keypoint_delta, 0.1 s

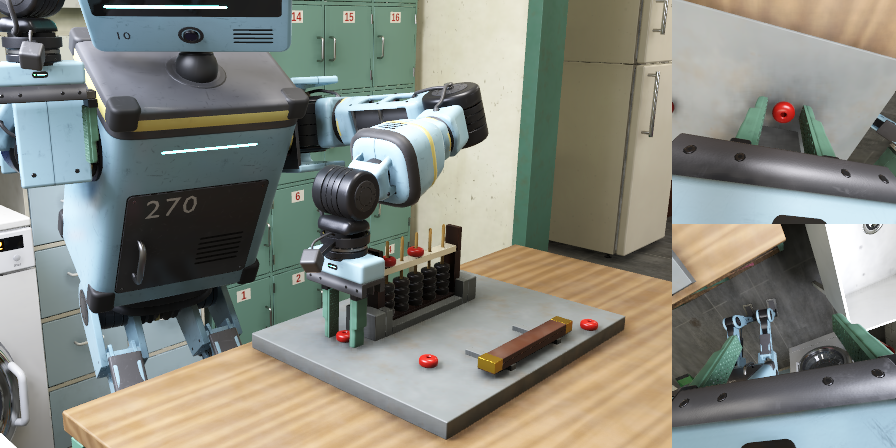R -376 176 962, 0 100 0, -84 0 -55, 110. L 14 439 1011, 0 100 0, -70 0 71, 40. Base. Camera 476, 0 26 96, 100 -1 0

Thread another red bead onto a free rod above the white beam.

R500500500 L500500500513500487487500513 B500500500
